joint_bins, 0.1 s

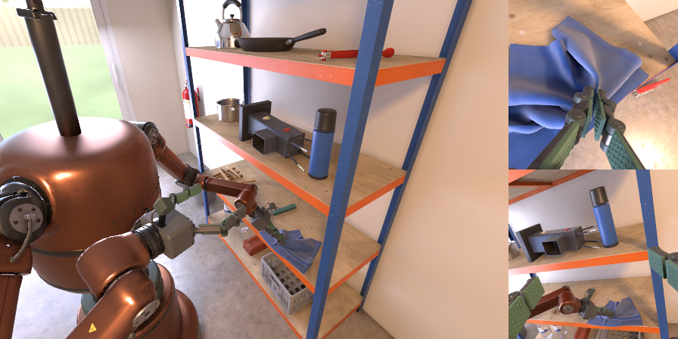R joints 25 53 -1 131 -85 41 -18, 488 -73 1096, 45 89 -7, 89 -45 -2, 138. L joints 10 35 -8 97 -153 51 17, 633 312 589, 68 -6 -73, -1 -100 8, 4. Torso joints 287. Camera 659 -537 1455, -16 85 -49, 98 18 -1

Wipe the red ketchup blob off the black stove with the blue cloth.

128 128 128 128 128 128 128 255 122 132 131 143 131 136 131 0 128
